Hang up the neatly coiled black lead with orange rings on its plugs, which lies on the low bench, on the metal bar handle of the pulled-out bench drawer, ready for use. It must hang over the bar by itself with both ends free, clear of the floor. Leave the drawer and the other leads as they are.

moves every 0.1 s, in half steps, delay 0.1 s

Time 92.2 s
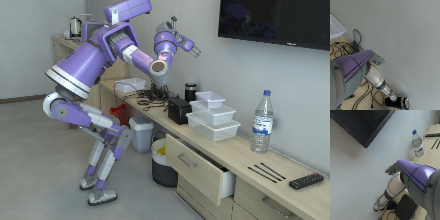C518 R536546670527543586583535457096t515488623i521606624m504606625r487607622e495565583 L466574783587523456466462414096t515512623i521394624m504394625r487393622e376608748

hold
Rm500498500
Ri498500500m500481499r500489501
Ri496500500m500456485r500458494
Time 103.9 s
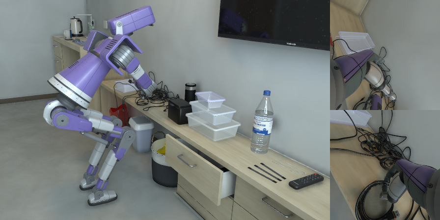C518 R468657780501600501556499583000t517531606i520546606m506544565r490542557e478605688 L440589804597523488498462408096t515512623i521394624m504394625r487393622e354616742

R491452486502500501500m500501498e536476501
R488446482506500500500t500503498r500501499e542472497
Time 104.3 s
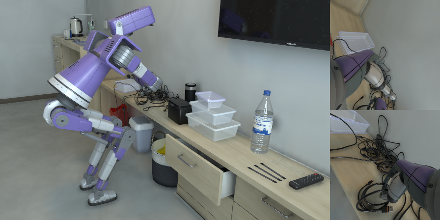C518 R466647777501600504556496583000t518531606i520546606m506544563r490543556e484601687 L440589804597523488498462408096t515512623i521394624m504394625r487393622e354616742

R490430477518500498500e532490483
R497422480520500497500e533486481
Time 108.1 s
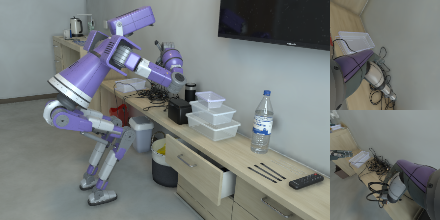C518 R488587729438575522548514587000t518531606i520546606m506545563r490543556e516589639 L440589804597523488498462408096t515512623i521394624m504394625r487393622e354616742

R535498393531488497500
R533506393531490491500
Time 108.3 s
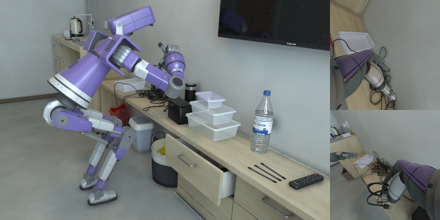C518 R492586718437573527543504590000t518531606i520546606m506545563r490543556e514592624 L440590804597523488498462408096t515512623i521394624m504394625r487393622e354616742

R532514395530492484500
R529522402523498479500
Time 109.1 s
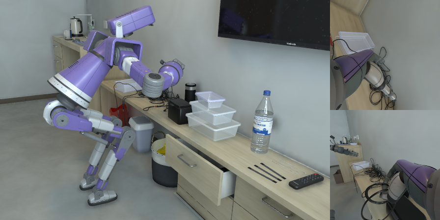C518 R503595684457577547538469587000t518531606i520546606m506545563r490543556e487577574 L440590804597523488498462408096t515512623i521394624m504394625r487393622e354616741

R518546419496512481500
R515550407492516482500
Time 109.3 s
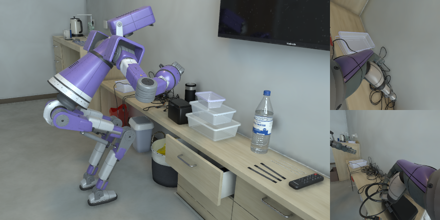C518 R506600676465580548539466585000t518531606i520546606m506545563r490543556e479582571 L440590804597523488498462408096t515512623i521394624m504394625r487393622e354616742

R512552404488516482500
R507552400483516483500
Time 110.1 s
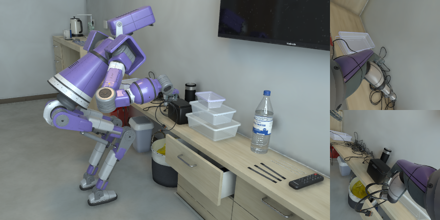C518 R507620629498596529554476580000t518531606i520546606m506545563r490543556e429594571 L440589804597523488498462408096t515512623i521394624m504394625r487393622e354616742

R485530400475518488500
R489530401473520485500
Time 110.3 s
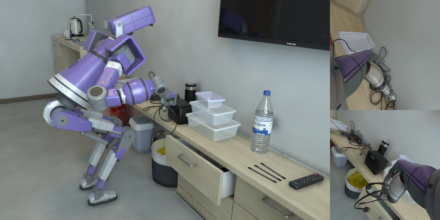C518 R506622621503597523558480579000t518531606i520546606m506545563r490543556e424594572 L440589804597523488498462408096t515512623i521394624m504394625r487393622e354616742

R492528405472520483500
R497530413475520482500
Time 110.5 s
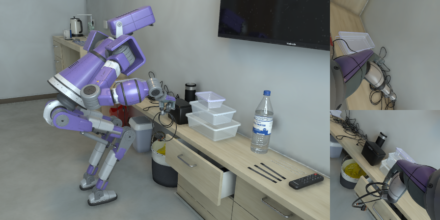C518 R505626607513599510564484576000t518531606i520546606m506545563r490543556e413593576 L440589804597523488498462408096t515512623i521394624m504394625r487393622e354616742

R505538416476520480500
R514546426476520480500
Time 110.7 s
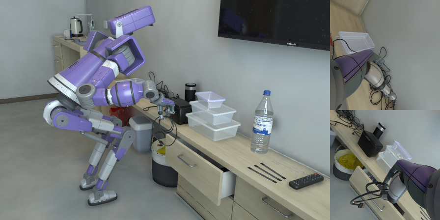C518 R506630597520598500568486572000t518531606i520546606m506545563r490543556e409594580 L440590804597523488498462408096t515512623i521394624m504394625r487393622e354616742

R519554434474520477500
R525564445474520477500
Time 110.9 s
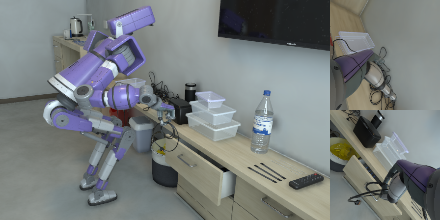C518 R507634591526596492571486569000t518531606i520546606m506545563r490543556e407595582 L440589804597523488498462408096t515512623i521394624m504394625r487393622e354616742

R529574458474518479500e495530530
R533582470473516481500e502514511
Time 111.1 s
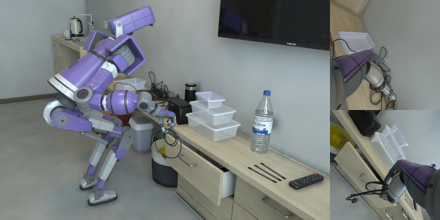C518 R510641585533593481575487565000t518531606i520546606m506545563r490543556e406600586 L440590804597523488498462408096t515512623i521394624m504394625r487393622e354616742

R533588481472514483500e511514504
R526568495477508487500e512524513
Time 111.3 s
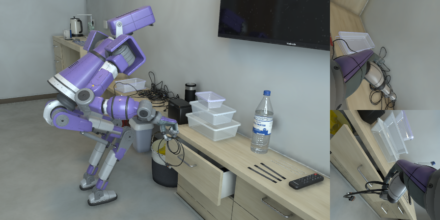C518 R514651581537588469578488561000t518531606i520546606m506545563r490543556e406601588 L440589804597523488498462408096t515512623i521394624m504394625r487393622e354616742

R516548502484504492500e510526519
R509526504491504495500e506516511
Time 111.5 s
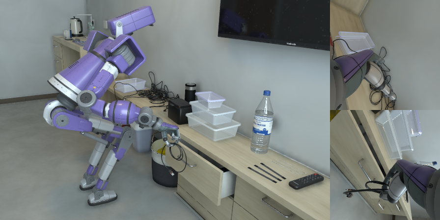C518 R517658580541583461579490560000t518531606i520546606m506545563r490543556e408605590 L440589804597523488498462408096t515512623i521394624m504394625r487393622e354616742

Re503506503
R502500501500500500500
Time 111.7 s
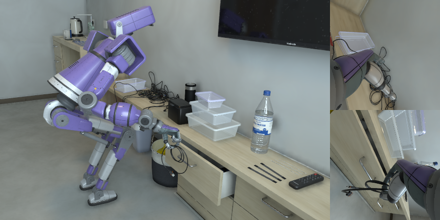C518 R517660580541582459580490560000t518531606i520546606m506545563r490543556e408605590 L440590804596523488498462408096t515512623i521394624m504394625r487393622e354616742

hold
hold
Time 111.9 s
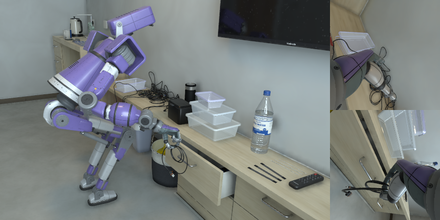C518 R517660580541582459580490560000t518531606i520546606m506545563r490543556e408605590 L440589804597523488498462408096t515512623i521394624m504394625r487393622e354616742

hold
hold
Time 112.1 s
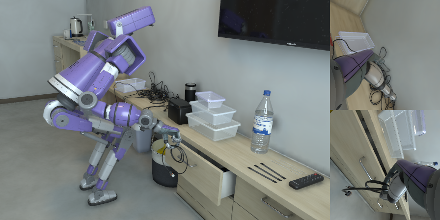C518 R517660580541582459580490560000t518531606i520546606m506545563r490543556e408605590 L440589804597523488498462408096t515512623i521394624m504394625r487393622e354616742

R509500504
R519502507
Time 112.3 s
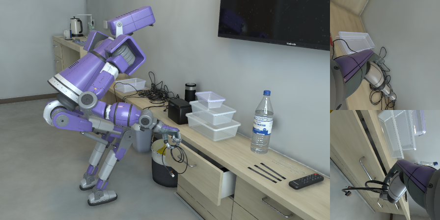C518 R518660580541582459580490560000t518531606i520546606m506545563r490543556e408605590 L440589804597523488498462408096t515512623i521394624m504394625r487393622e354616742

R533506515
R542510518
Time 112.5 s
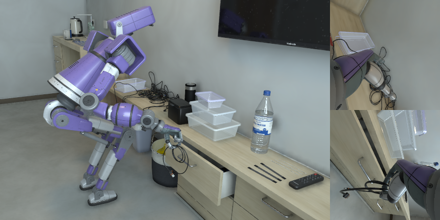C518 R521660582541582459580490560000t518531606i520546606m506545563r490543556e412609591 L440589804597523488498462408096t515512623i521394624m504394625r487393622e354616742

R550510521e544538519
R549508523e544536519
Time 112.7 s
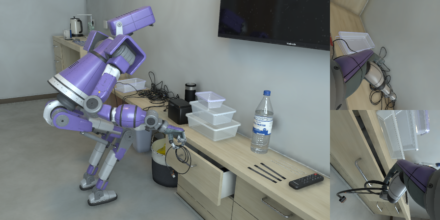C518 R525661583541582459580490560000t518531606i520546606m506545563r490543556e414610591 L440589804597523488498462408096t515512623i521394624m504394625r487393622e354616742

R543506523e538530517
R533506519501500498500e529524513
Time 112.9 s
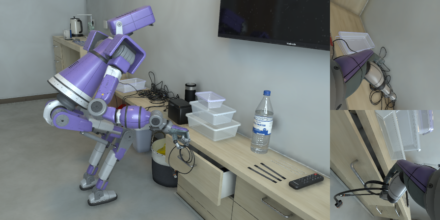C518 R531662586541582459580490560000t518531606i520546606m506545563r490543556e419615594 L440590804596523488498462408096t515512623i521394624m504394625r487393622e354616741

R523510518502498494500
R515514517504498489500
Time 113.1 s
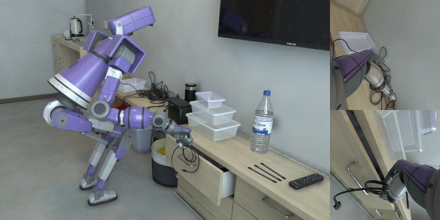C518 R534663588542582460579489560000t518531606i520546606m506545563r490543556e422617595 L440590804596523488498462408096t515512623i521394624m504394625r487393622e354616742

R506518513506496483500
R498524510511496478500
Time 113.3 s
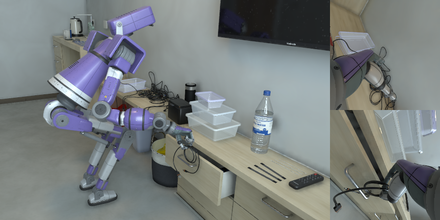C518 R536665590546580462578484560000t518531606i520546606m506545563r490543556e423618596 L440589804597523488498462408096t515512623i521394624m504394625r487393622e354616742

R495524507512496475500
R492524505512496475500
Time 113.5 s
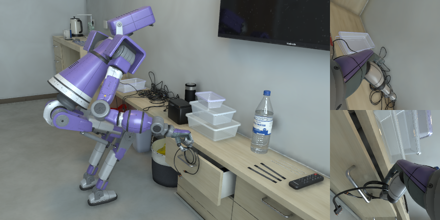C518 R536667591553577466576475560000t518531606i520546606m506545563r490543556e422616594 L440589804597523488498462408096t515512623i521394624m504394625r487393622e354616742

R485524501513498477500
R482520495512498479500
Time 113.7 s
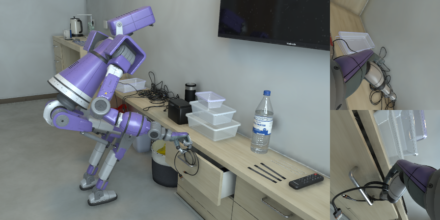C518 R534670592562573471571463560000t518531606i520546606m506545563r490543556e424607582 L440589804597523488498462408096t515512623i521394624m504394625r487393622e354616742

R484518496512498481500
R484518498511498483500
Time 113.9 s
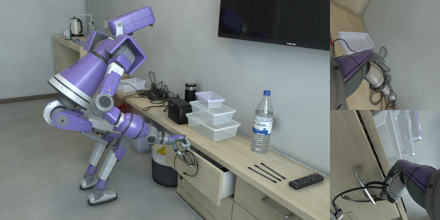C518 R533672591567569474568456558000t518531606i520546606m506545563r490543556e428602576 L440589804597523488498462408096t515512623i521394624m504394625r487393622e354616742

R487518501508498490500e523494490
R490518503504498495500e514500497
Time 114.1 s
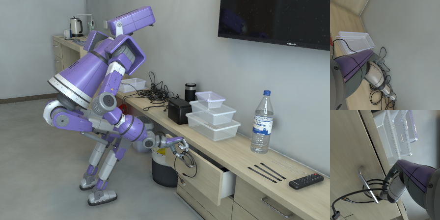C518 R531674591570567476566451557000t518531606i520546606m506545563r490543556e430601576 L440590804597523488498462408096t515512623i521394624m504394625r487393622e354616742

R493518502501500498500e507506503
R493516502
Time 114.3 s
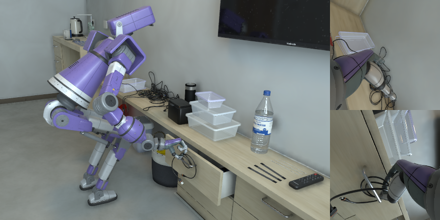C518 R531676591571567478565450557000t518531606i520546606m506545563r490543556e431601575 L440590804597523488498462408096t515512623i521394624m504394625r487393622e354616742

R495514502
R497510503
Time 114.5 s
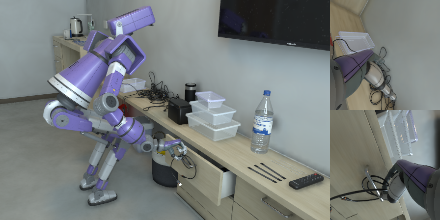C518 R530677591571567477565450557000t518531606i520546606m506545563r490543556e432602576 L440590804597523488498462408096t515512623i521394624m504394625r487393622e354616742

hold
hold
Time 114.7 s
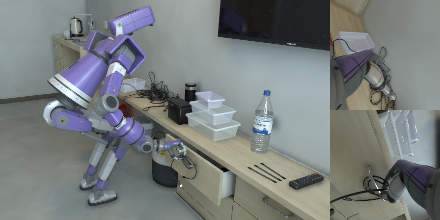C518 R530678592571567477565450557000t518531606i520546606m506545563r490543556e432603576 L440590804597523488498462408096t515512623i521394624m504394625r487393622e354616742

hold
hold
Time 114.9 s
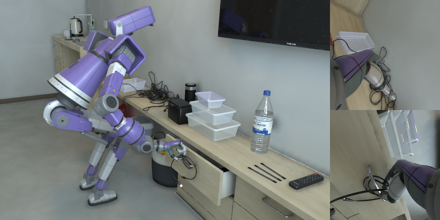C518 R530678592571567477565450557000t518531606i520546606m506545563r490543556e432603576 L440590804597523488498462408096t515512623i521394624m504394625r487393622e354616742

hold
hold
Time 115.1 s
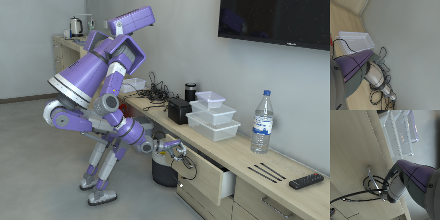C518 R530678592571567477565450557000t518531606i520546606m506545563r490543556e432603576 L440590804597523488498462408096t515512623i521394624m504394625r487393622e354616742

hold
hold
